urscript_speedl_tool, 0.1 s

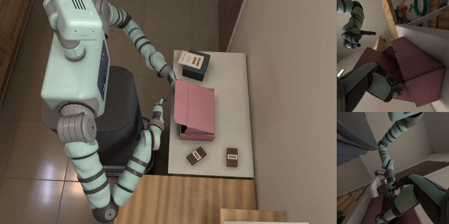R -15 1105 464, 35 83 44, -2 -46 89, 75, tips 13 -4 105, 17 83 106, 3 83 106. L 101 1149 592, 93 35 -11, 3 23 97, 0, tips 12 -24 104, 17 -34 102, 4 -37 104. Base. Camera 1250, 0 92 38, 100 -1 0

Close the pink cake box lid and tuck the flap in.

speedl(in_tool([0.005, 0.123, -0.045, -0.04, 1.09, 0.47]), a=5) # right
rq_move(16) # right
set_thumb([0.000, 0.000, 0.000]) # right
set_index([0.000, 0.000, 0.000]) # right
set_middle([0.000, 0.000, 0.000]) # right
speedl(in_tool([0.000, 0.000, 0.000, 0.00, 0.00, 0.00]), a=5) # left
rq_move(255) # left
set_thumb([0.000, 0.000, 0.000]) # left
set_index([0.000, 0.000, 0.000]) # left
set_middle([0.000, 0.000, 0.000]) # left
set_base([0.000, 0.000, 0.00])
